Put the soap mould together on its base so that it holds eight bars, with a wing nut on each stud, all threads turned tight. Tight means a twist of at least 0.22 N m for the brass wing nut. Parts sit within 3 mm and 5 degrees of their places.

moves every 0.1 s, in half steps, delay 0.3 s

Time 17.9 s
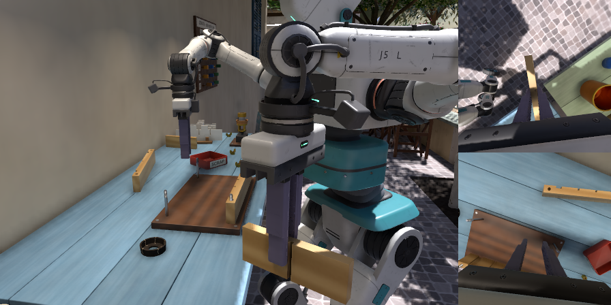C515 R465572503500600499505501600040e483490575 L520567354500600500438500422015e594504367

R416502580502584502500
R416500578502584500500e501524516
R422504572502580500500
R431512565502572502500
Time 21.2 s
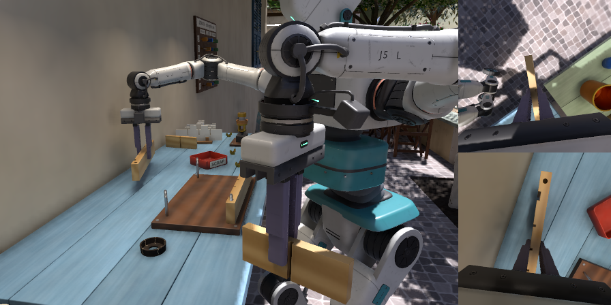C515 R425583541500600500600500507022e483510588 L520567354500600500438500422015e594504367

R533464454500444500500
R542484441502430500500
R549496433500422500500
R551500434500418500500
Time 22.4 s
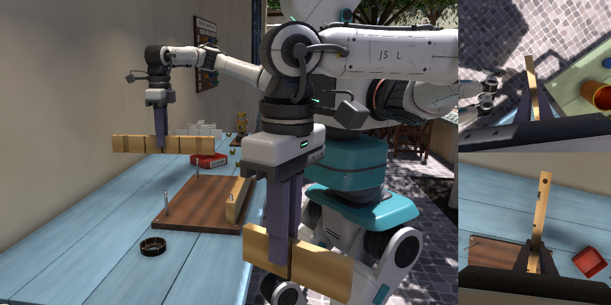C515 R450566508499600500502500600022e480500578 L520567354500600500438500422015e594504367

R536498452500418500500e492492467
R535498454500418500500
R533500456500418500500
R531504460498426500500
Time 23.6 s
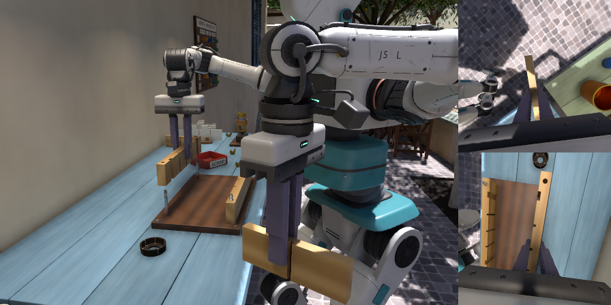C515 R467569485500600500402500517022e474502560 L520567354500600500438500422015e594504367

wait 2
R500504498
R500512496
R502516498502498500500
R502518500
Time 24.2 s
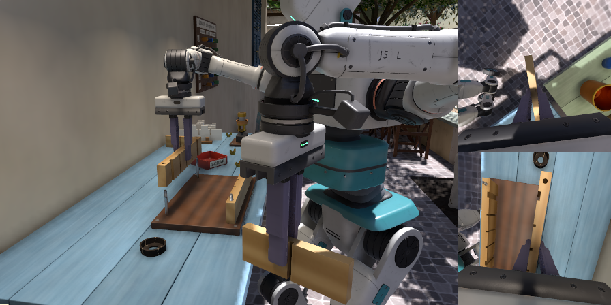C515 R467570485500600500402500517022e474502560 L520567354500600500438500422015e594504367

R500522500500500500500
R500524500e498506498
R500532500e498506498
R498538500
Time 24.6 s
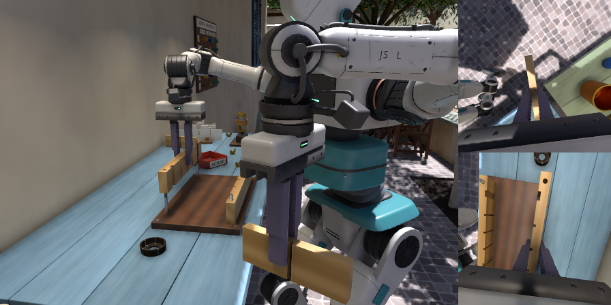C515 R468574484500600500401500517022e474504559 L520567354500600500438500422015e594504367

R498542500
R500540500
R500536500
R500530500
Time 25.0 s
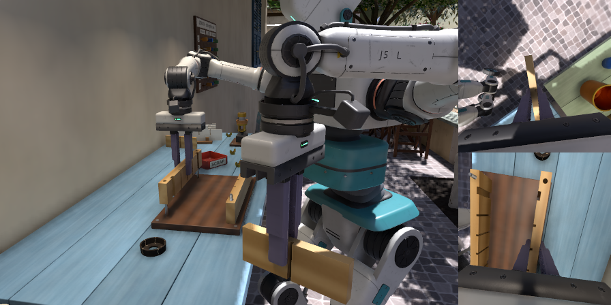C515 R467582485500600500401500517022e473506559 L520567354500600500438500422015e594504367

R500522500
R500512500
R500504500
hold
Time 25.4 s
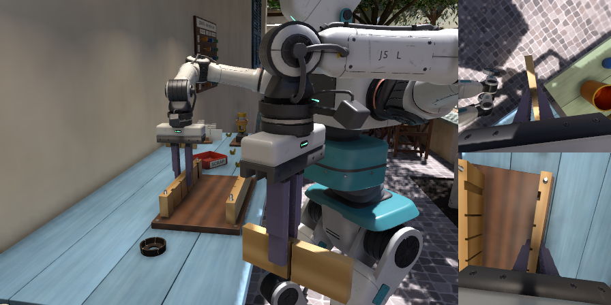C515 R467590485500600500401500517022e472510558 L520567354500600500438500422015e594504367

hold
R500504500500500500513
hold
hold
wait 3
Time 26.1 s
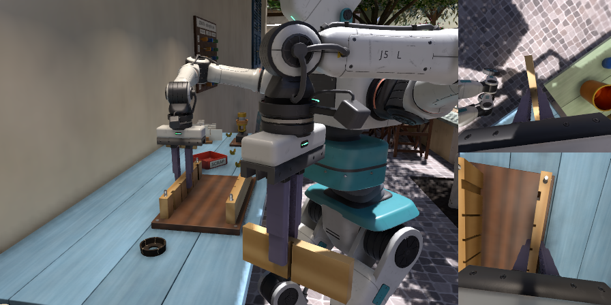C515 R467591484500600500401500517022e472511558 L520567354500600500438500422015e594504367

R500488500
R500468500
R500446504
R497430508500498500500
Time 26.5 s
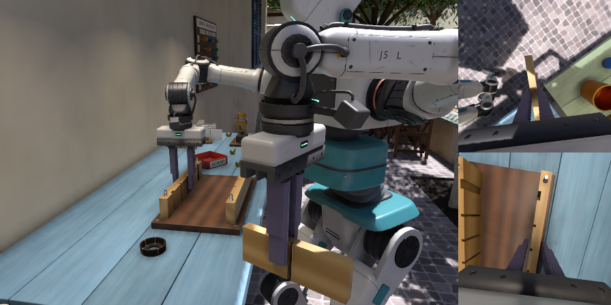C515 R467591485500600500401500517035e472511558 L520567354500600500438500422015e594504367

R489430519500488500500
R475444538500478500500
R463466563500468498500e514492555
R452486585500456498500
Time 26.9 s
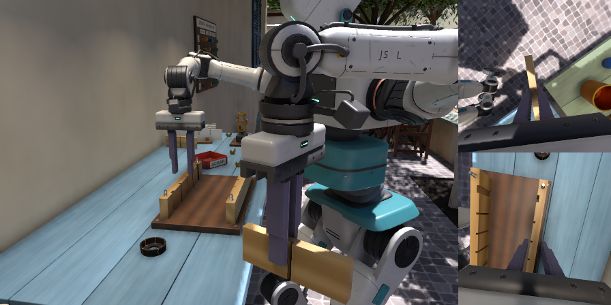C515 R467578486500600500401500515035e473507560 L520567354500600500438500422015e594504367

R445498594500450500500
R443502598500448500500
R443500598502448500500
R443500598502448502500
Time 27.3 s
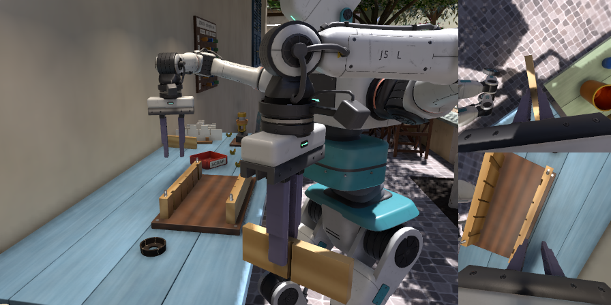C515 R458572501500600499401500486035e476505572 L520567354500600500438500422015e594504367

R441500598502448502500
R443500598502446500500e523510540
R443500596500448500500e522506534
R445500594500450500500e518508527
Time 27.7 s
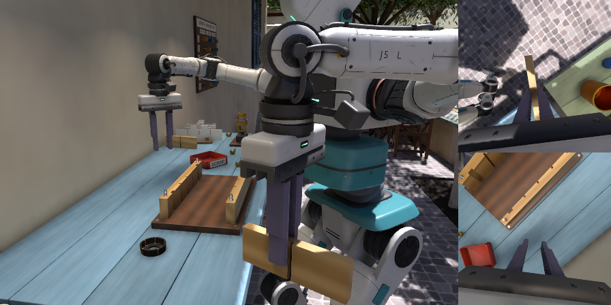C515 R445572523500600499414500449035e481510587 L520567354500600500438500422015e594504367

R454500581502456502500e513506519
R463502561502466502500
R477500538502478502500
R491500515502490500500
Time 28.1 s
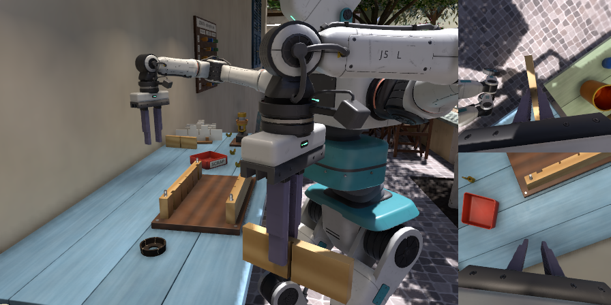C515 R432572544501600499439500420035e486513595 L520566354500600500438500422015e594504367

hold
hold
R500500500
B497500504
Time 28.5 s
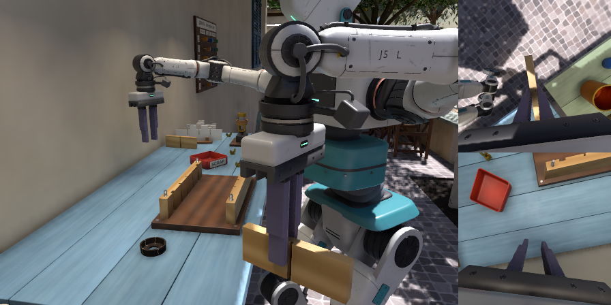C515 R428572551501600500451500413035e487514596 L520567354500600500438500422015e594504367

B489500514
B477499529
R502496498 L506498500 B465499544
L506498500 B455498555
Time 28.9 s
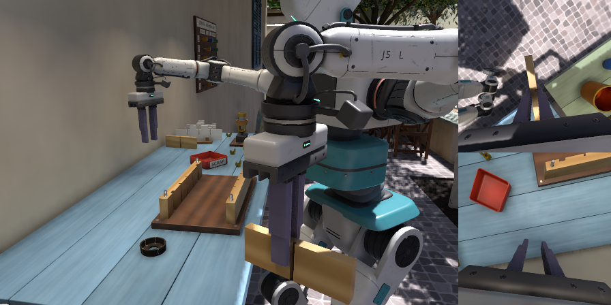C515 R428572550501600500452500412035e487513596 L522567353500600500439500421015e595504367

R502498498 L504498498 B449497563
B446497568
B446497569
B448496566
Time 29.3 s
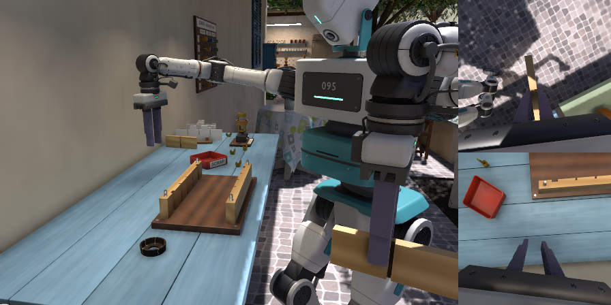C515 R437572535501600500465501406035e488513590 L559567354500600500451500413015e624504376

B453497559
B461498550
B471499538
R498502500 B483499523
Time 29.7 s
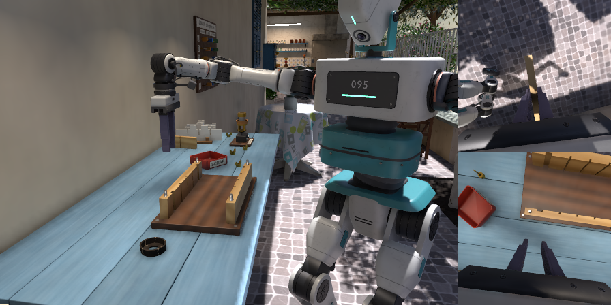C515 R454572516500600501485501401035e492513580 L611567365499600500470500405015e670504400

L496500500 B493500506
R496504502 L494502500 B491500488
R498502502 B478501470
R501498508 L500496504 B464501454
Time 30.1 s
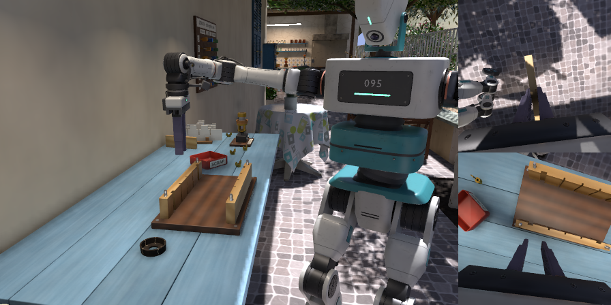C515 R463572508500600500495500400035e495513575 L634566374499600500480500402015e694504418

L500492504 B455502445
B454502444
B460502450
B471501464
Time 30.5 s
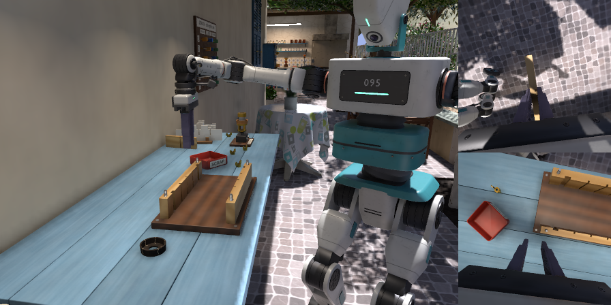C515 R468572535500600501485501401035e504513593 L623567382500600500469500405015e689504420

B486501482
L500504498 B502500491
R498502494 L500504496 B516500485
B529499470
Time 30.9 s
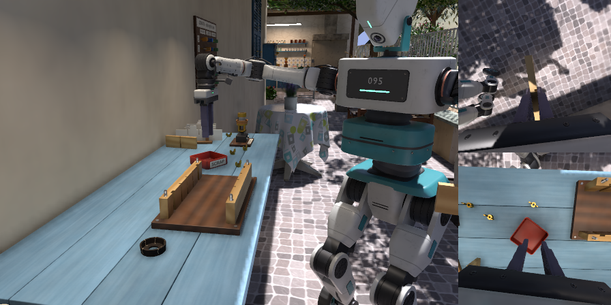C515 R480572569500600500471500404035e526514625 L613566397500600500457500410015e682504425

R498502502 B540498456
L494500502 B549498445
R498502502 B555497437
B559496432
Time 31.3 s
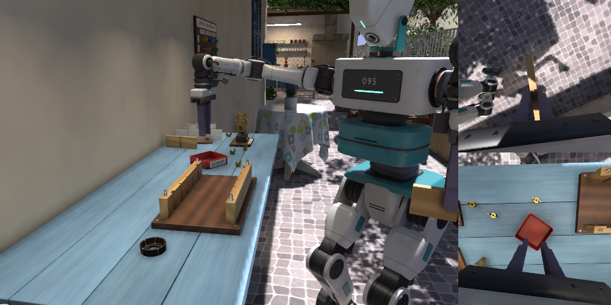C515 R474572574500600500465500406035e526514627 L596566393499600500451500413015e671504420

B561496431
B559496433
L500500500 B554497439
B546498447
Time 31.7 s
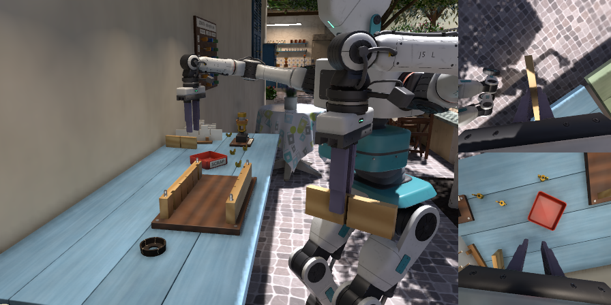C515 R461572594500600500447500415035e522514635 L543567392500600500435500424015e625504404

L502498500 B536498458
B525499471
R502498500 L504498498 B512500485
R500498496 L506498496
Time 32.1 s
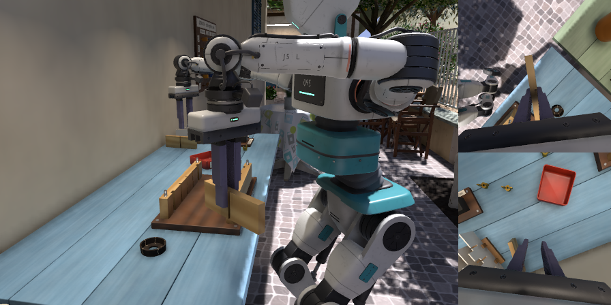C515 R452572613501600500433500426035e520514643 L497567400501600500422501437015e576504397

hold
hold
hold
hold
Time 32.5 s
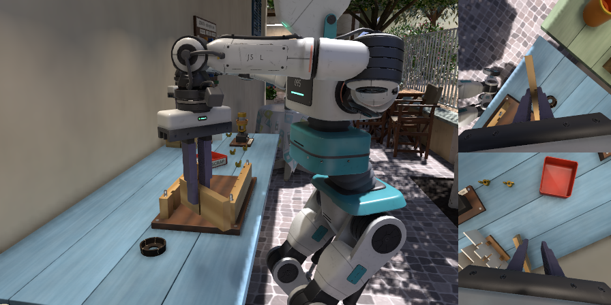C515 R450572618500600500430500429035e519514646 L488567403500600500420500441015e562504396

hold
R494500528500482500500 L499498514500518500500
R486500557500464500500 L500498528500540500500
R482506579500452500500 L499498544500560500500
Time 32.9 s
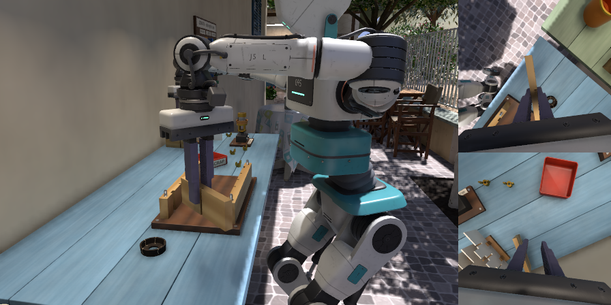C515 R451572618500600500430500429035e519513646 L488567403500600500420500441015e563504396

R480514583500446500500 L498498554500574500500
R485532563500458500500 L500498560500580500500e487494507
R491546537502476500500 L499498562500584498500e485492509
R495542516502490502500 L497498562500584498500e481494511
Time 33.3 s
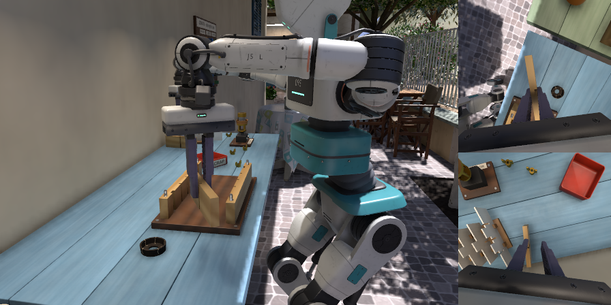C515 R447573631501600500453500412035e520514646 L487566410500600500404500473015e562504396

R498530504 L498500560502584500500e481494511
R500520500 L500500560502584500500
R500512500 L498498560500584500500
L497500562500586500500
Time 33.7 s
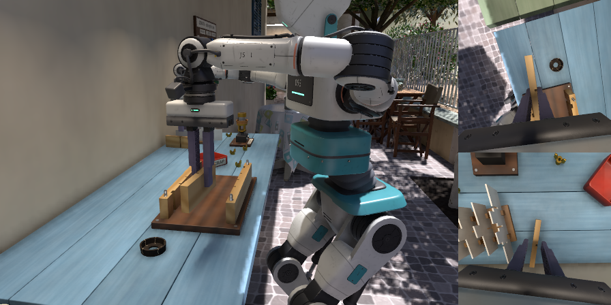C515 R445581638500600500468500405035e520517646 L487566424500600500407500536015e558503398

R500502500 L497500562500586500500
L500500560500584500500e473494518
L500502558500582500500e475494518
L498508552502570500500e475502516
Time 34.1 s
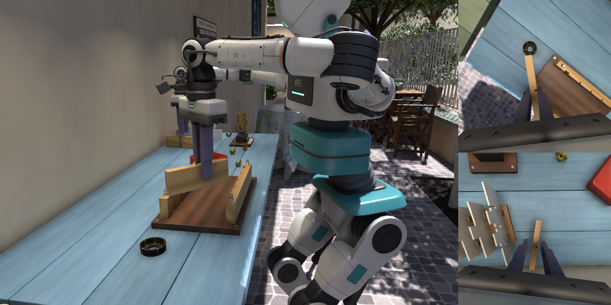C515 R445584638500600500468500405035e520518647 L487566438500600500449500586015e553503401

L499516542502556498500e479506512
R500500500 L498520524500536500500
L499518510500516500500
L500514502500506500500
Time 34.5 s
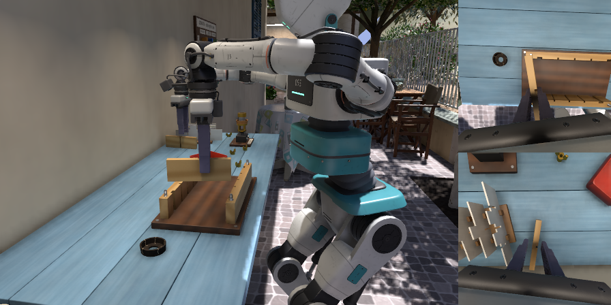C515 R445584638500600500468500405035e520518647 L486567450500600500504500600015e547502405

L500510500
hold
hold
L500500500
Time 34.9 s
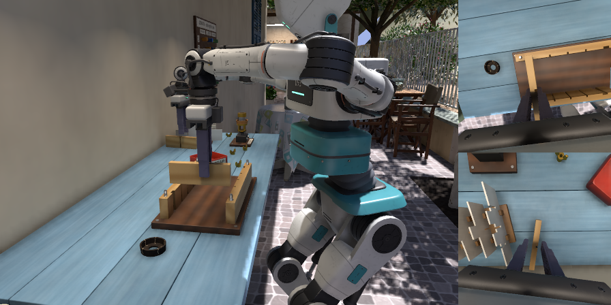C515 R445584638500600500468500405035e520518647 L486571452500600500517500599015e545504406

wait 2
R500514496500498500500 L502508500
R500528494 L502516500
R500540496 L502520500502500500500
R500544498 L500520500
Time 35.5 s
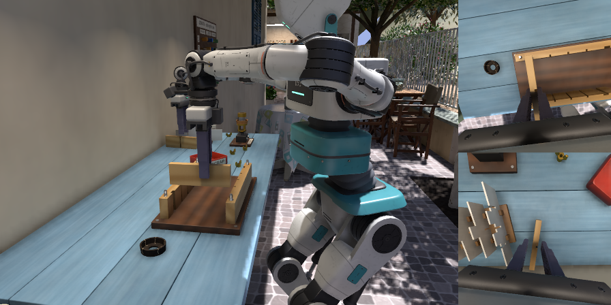C515 R445584638500600500468500405035e520518647 L486572452500600500517500599015e545504406

R502536500 L500518498
R500522500500500500465 L500518498
R500510500 L500524500
L500532500500500502500
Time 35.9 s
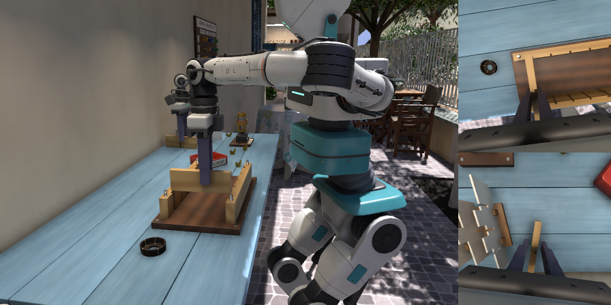C515 R446593637500600500469500405035e520520647 L487576452500600501517499599015e545506405

L500536500
L500538500
L500534500
L500530500e496506502
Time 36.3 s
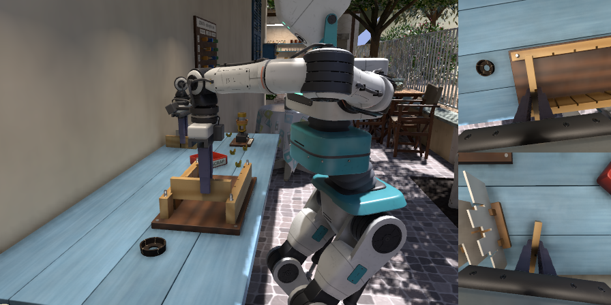C515 R446595637500600500469500405016e520521647 L487582452500600500517500599015e545508405

L500520500
L500512500
L500506500
R500496500
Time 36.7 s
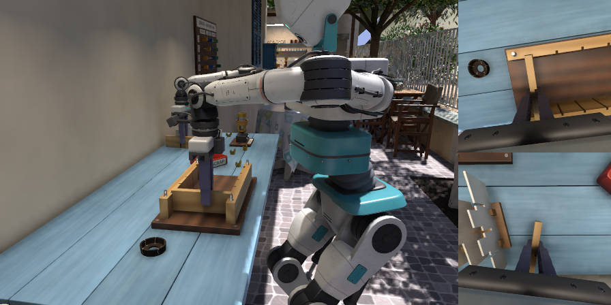C515 R446595637500600500469500405015e520521647 L487589452500600501517499599015e544511404

R500476500
R500450500
R500422500
R500404498
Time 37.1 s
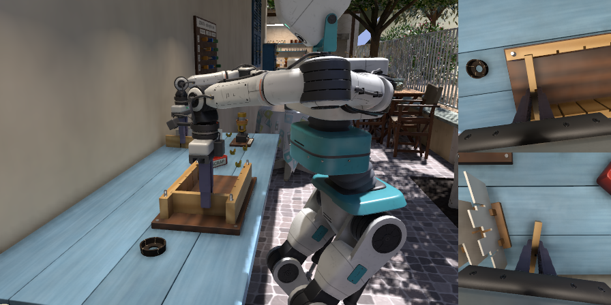C515 R446594637500600500469500405015e520521647 L487591452500600501517500599015e544512404

R505406486
R510418471e496470494
R522444443500498498500
R532470416500496498500
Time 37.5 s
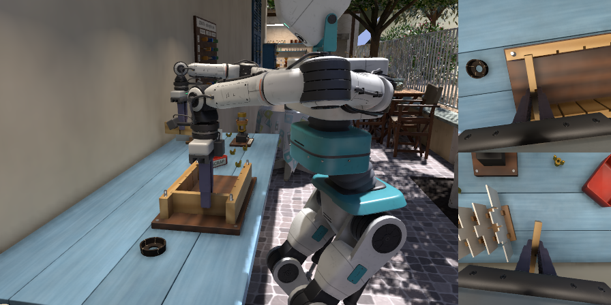C515 R446576637500600500469500405015e520517647 L487591452500600501517500599015e544512404

R540488397500496500500
R544496387498496500500
R547500383
R547502381498496498500e483486485
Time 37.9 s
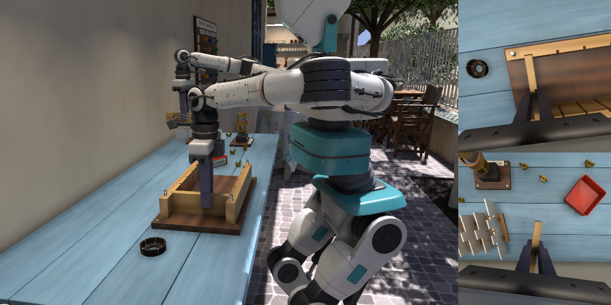C515 R451566622500600501470501404015e521513646 L487591452500600501517500599015e544512404

R547502381
R547500381498496500500
R545502381498496500500
R545502381498496498500e457478453
